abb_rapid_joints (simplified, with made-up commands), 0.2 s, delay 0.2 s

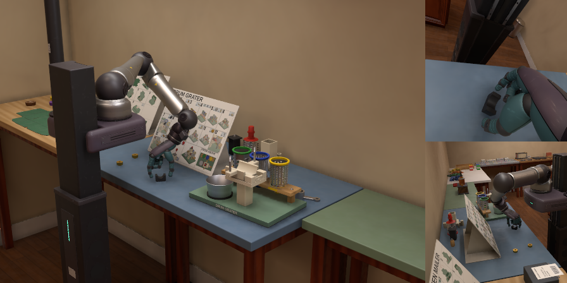R joints -34 87 -56 124 74 80 134, 218 -70 908, -5 -7 -100, -82 57 0, 38, tips 15 10 124, 15 83 125, 6 44 74, -10 40 66, -21 39 60. Torso joints 849. Base. Camera -1103 -1708 1759, 66 68 -32, 71 -70 0
MoveAbsJ [-34.0,86.7,-56.3,124.5,73.7,80.0,134.4], v10, fine, tool0;
g_MoveTo 38.4;
Set_thumb [15.1,9.9,124.2];
Set_index [15.1,82.9,125.3];
Set_middle [6.0,43.7,74.4];
Set_ring [-9.9,40.5,65.8];
Set_little [-21.2,39.4,59.8];
Set_torso [848.9];
Set_base [0.0,0.0,0.0];

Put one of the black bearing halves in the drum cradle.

g_MoveTo 27.4;
Set_thumb [15.0,17.9,124.3];
Set_index [15.1,74.3,125.4];
Set_middle [6.0,43.8,74.1];
Set_ring [-9.9,40.4,65.8];
Set_little [-21.2,39.2,59.9];
Set_base [-0.2,0.0,0.0];
